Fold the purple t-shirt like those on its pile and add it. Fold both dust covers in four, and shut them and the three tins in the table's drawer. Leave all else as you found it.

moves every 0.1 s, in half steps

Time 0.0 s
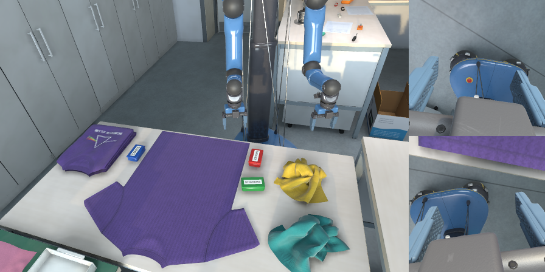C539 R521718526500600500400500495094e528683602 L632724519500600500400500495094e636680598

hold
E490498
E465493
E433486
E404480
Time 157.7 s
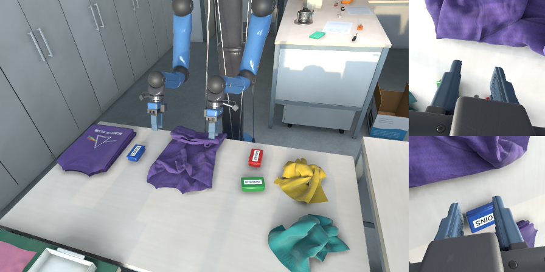C539 R426695501488593464470462412040e452671594 L492695478488593464531538587039e540670563

B526500500
B529500500
B531500500
B531500501
B530500501
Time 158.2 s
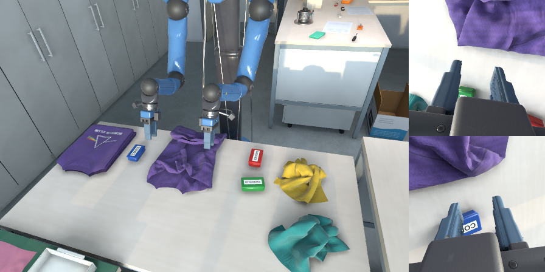C539 R421695485488593465470463412040e447671579 L487695462488593464530538587039e535670548

B529500500
B526500500
B523500500
B518500500
B513500500
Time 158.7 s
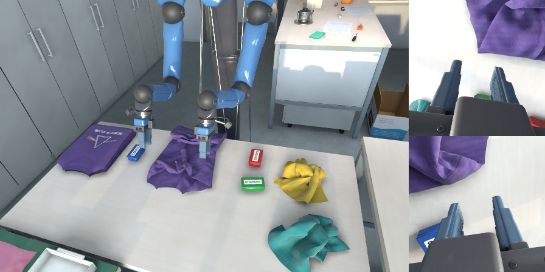C539 R416695472488593465470463412040e442671566 L483695450488593465530538588039e530670535

B508500500
hold
hold
hold
R499498503499506498500 L501500502501494502500
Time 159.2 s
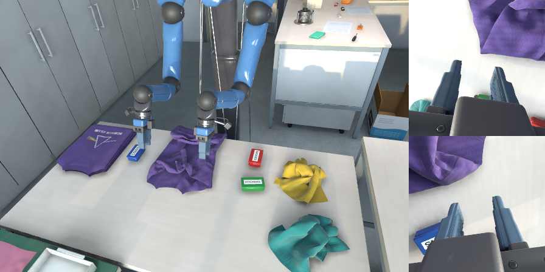C539 R416695472488593465469463412040e441671564 L482695449488593464530538588039e529670533

R494502502499512496500 L499502498503488503500
R492504501501514496500 L499504498503486503500
R492502501501514496500 L501502497503486503500
R492500503500516494500 L502502499504484505500
R493502505500516494500 L500502500502482506500
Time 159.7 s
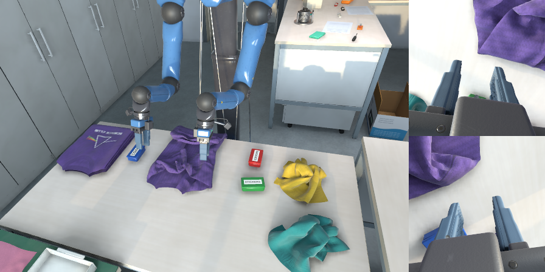C539 R414696472488593466455464418040e441671563 L483696449489593466515536592039e529670532

R492502503498518494500 L500502500502482506500
R492502503498520494500 L499502498504482505500
R491502503500520494500 L501504497506480504500
R491502503499520492500 L501504497504478505500
R491502503499522492500 L499504498505478507500
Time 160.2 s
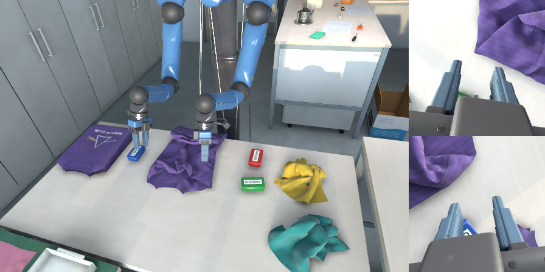C539 R412696473488594468438467428040e440671563 L483697448491594467495533594039e528669531

R491502505499522492503 L500504500505478507500
R491502503499524492500 L500504500505476507500
R491504503499524492500 L500504500505476507503
R491504503499524492500 L499504498506476506500
R491504505499526492500 L499506498506474506500
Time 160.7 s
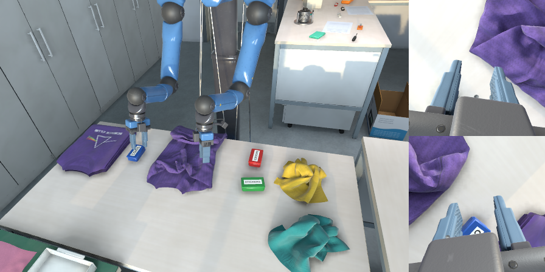C539 R409697474488595470421472445043e439670563 L482698448492595470471527592039e528668530

R491502505499526492500 L499506498505472507500
R491502503499526490500 L499504498505472507500
R491502503499528490500 L499504498507474508500
R491504505499530490500 L500506500507472508500
R493504505499528490500 L500506500505470507500
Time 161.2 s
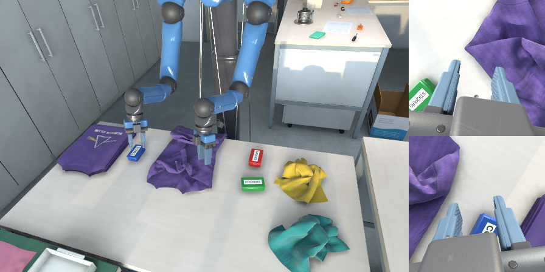C539 R406698475489595472407480469043e437670563 L482700447493596473445519582042e527667528

R492504503499528490500 L497506499505472507500
R492502503499530490500 L497506499507472508500
R493502505499530490500 L499506498507470508500
R493504505499530490500 L500506500505468509500
R495504504499530490500 L498506501505468509500
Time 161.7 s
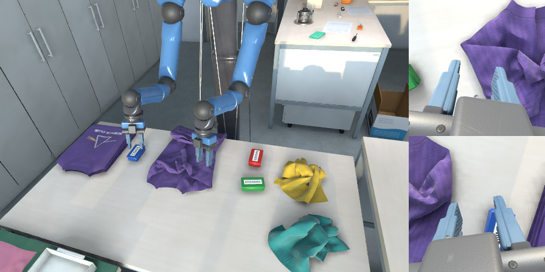C539 R404700476491596474401490498043e436669562 L482702447493597477423509563042e526666527

R495504504499530492500 L497506499506468506500
R494504506500530494500 L497506499506468504500
R494504506500530494500 L497508499504468505500
R496504506499530492500 L497508499504468505500
R495504504499530492500 L497506499506468504500
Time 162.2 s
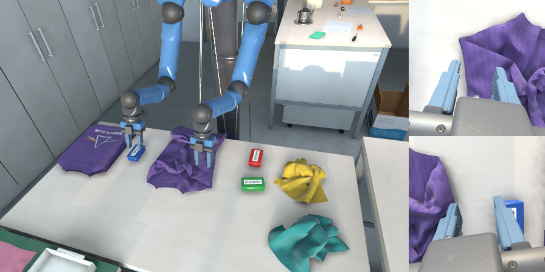C539 R403701477490597476404497527043e436669562 L481704446495598480407502536042e525664525

R495504504499530492503 L497506499506468504500
R496506506499530492500 L496508499506466504500
R496506506501530491500 L496508499503466503500
R496504506502530493500 L496506499503468503500
R496504506500530494500 L496506499506468504500
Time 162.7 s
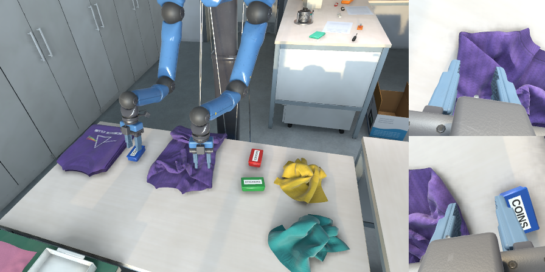C539 R401702478491597479416504554046e435669562 L480707446497598483400498505042e524662523

R498504505499530492500 L495506498506466504500
R498504505499530492500 L496508499504466505500
R497504503500530494500 L496508499504468505500
R497504503500530494500 L496508499506468504500
R497504503499530492500 L496506499506468504500
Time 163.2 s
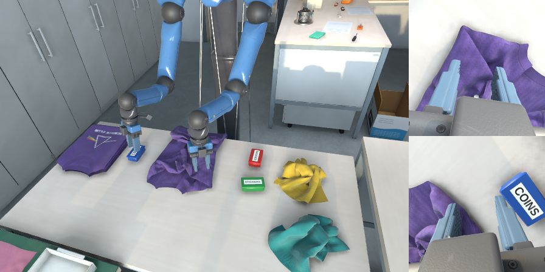C539 R401704479492598481436509576046e434669562 L478709446497599487404494472042e522660521

R499504503499528492500 L496508501504468505500
R499502503500528494500 L496508501504468505500
R499502503500528494500 L496508499506470504500
R501502502498526494500 L496508499505474502500
R500502500498524494500 L496508501503478501500
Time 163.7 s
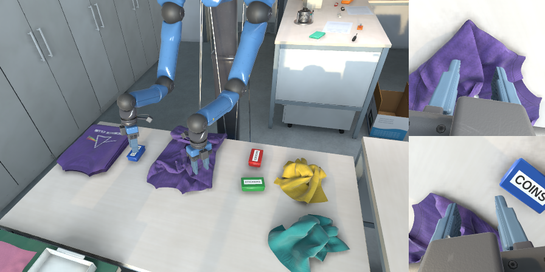C539 R400705480494598482459514590046e434668562 L477711446497600491416493446042e521658519

R500502500501522496500 L496508501503482501500
R501502502501522496500 L496508501504482499500
R501502502499520496500 L496508501504482499500
R500502500499520498500 L496508501503484501500
R500502500501520497500 L498510501503484501500
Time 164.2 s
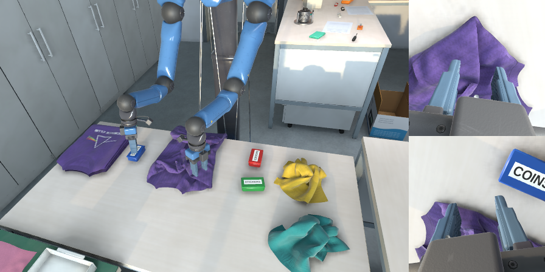C539 R400706480493598484479515597046e434668561 L476714446498600493426494433042e520656518

R500502500501518496500 L498508501502484499500
R500502500499518496500 L498508501502484499500
R500502500499518496500 L496508499502484499500
R501502502499518496500 L496508499503486501500
R500500500499518498500 L496508501503486501500
